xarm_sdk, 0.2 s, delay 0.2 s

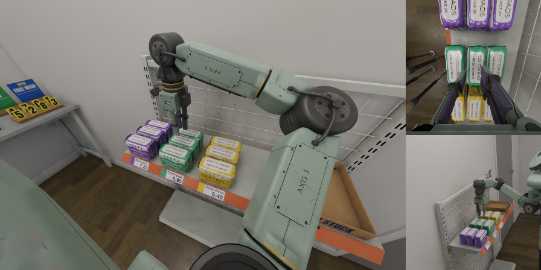R 529 316 156, 1 1 -100, 99 14 1, 31. Base. Camera 229 42 457, 66 38 -65, 50 -87 0
arm.set_servo_cartesian([529.1, 315.6, 156.3, 179.6, -0.3, 98.3])
arm.set_gripper_position(216)
base.move(0.0, 0.0, 0.0)

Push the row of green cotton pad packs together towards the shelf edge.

arm.set_servo_cartesian([416.9, 300.1, 154.5, 179.9, -0.1, 98.0])
arm.set_gripper_position(594)
base.move(0.1, 0.0, 0.0)
